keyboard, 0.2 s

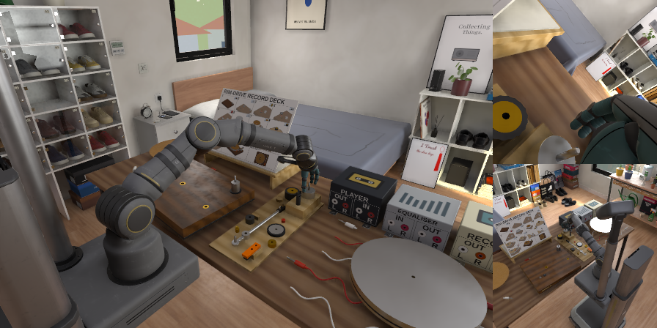R 214 548 927, 0 100 0, 59 0 81, 60, tips 13 3 105, 18 76 105, 3 76 105. Base. Camera 1417, -1 44 90, 100 2 0

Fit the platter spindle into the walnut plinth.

> f10 s1 x12 thumb 0 5 1 index 0 -3 0 middle 0 -3 0
